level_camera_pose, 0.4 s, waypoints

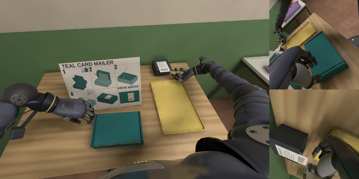R 273 557 565, -97 0 24, 0 100 0, 12, tips 15 28 124, 15 66 125, 6 44 74, -10 40 66, -22 39 60. L -219 454 166, 0 100 0, -100 0 -8, 26, tips 15 -26 124, 21 -67 126, 4 -67 125, -13 -68 121, -27 -70 109. Base. Head -15 54. Camera 1413, 0 81 59, 100 0 0
R568639391403500524500600500012t500500500i500500500m500500500r500500500l500500500 L445614291500600500400500492026t500500500i500500500m500500500r500500500l500500500 B500500500 E500500

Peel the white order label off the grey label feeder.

R562639394403500524500600500012l501500500 Lm500499499r500499500l500499500
